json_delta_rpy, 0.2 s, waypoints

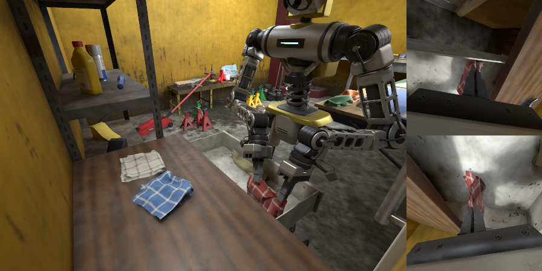R 371 158 813, 34 46 -82, -92 -3 -39, 3. L 370 260 810, 39 0 -92, 92 2 39, 3. Base. Camera 809 517 1269, -45 -76 -46, -85 52 -2

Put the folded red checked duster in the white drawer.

{"right": {"position": {"x": -17.4, "y": -1.0, "z": -16.5}, "rotation": {"roll": 0.1, "pitch": 3.7, "yaw": 0.0}, "grip": 0.02}, "left": {"position": {"x": -17.5, "y": -0.1, "z": -16.6}, "rotation": {"roll": 0.0, "pitch": 3.7, "yaw": 0.0}, "grip": 0.00}, "base": {"forward": -0.1, "left": 0.0, "turn_left": 0.0}}
